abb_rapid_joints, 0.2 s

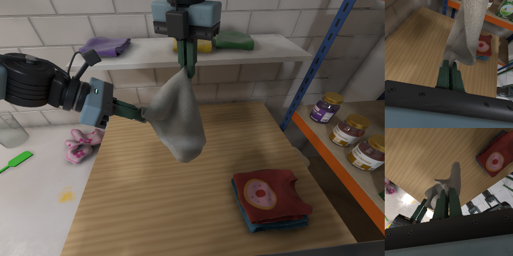R joints 147 9 -111 72 -50 91 86, 495 -32 1227, 0 -1 -100, -49 -87 0, 5. L joints 155 36 -147 112 14 25 88, 483 89 1123, 17 -79 -58, -98 -20 -2, 3. Torso joints 472. Base. Head -6 45. Camera 150 -8 1394, 71 -7 -70, -10 -100 0
T_ROB_R: MoveAbsJ [146.5,8.6,-110.7,71.9,-50.2,91.0,85.6], vmax, fine, tool0;
T_ROB_R: g_MoveTo 4.6;
T_ROB_L: MoveAbsJ [154.6,35.9,-147.2,111.7,14.3,24.7,87.5], vmax, fine, tool0;
T_ROB_L: g_MoveTo 3.0;
Set_torso [471.6];
Set_base [0.0,0.0,0.0];
Set_head [-5.6,44.7];

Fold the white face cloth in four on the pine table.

T_ROB_R: MoveAbsJ [145.8,6.8,-110.7,70.7,-50.2,90.4,86.2], vmax, fine, tool0;
T_ROB_R: g_MoveTo 0.0;
T_ROB_L: MoveAbsJ [158.7,34.7,-147.2,107.5,-3.4,34.0,105.8], vmax, fine, tool0;
T_ROB_L: g_MoveTo 1.3;
Set_base [0.1,0.0,0.0];
